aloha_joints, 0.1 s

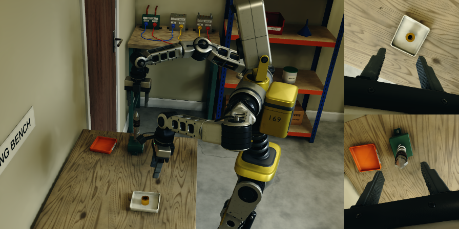R joints 110 -13 -122 42 -50 82 -59, 531 61 1085, 0 0 -100, -96 -27 0, 65. L joints 36 112 -44 134 -91 68 -117, 290 410 1038, 16 10 -98, 52 -85 0, 55. Torso joints 479. Base. Camera -158 1490 1927, 30 -82 -49, -93 -37 6
[0.632, 1.959, -0.775, 2.343, -1.596, 1.189, -2.036, 0.50, 1.913, -0.229, -2.124, 0.734, -0.876, 1.435, -1.027, 0.59, 0.479, 0.000, 0.000, 0.000]

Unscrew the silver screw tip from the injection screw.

[0.632, 1.959, -0.773, 2.342, -1.595, 1.192, -2.037, 0.50, 1.903, -0.223, -2.096, 0.733, -0.906, 1.445, -0.772, 0.45, 0.479, 0.000, 0.000, -0.001]
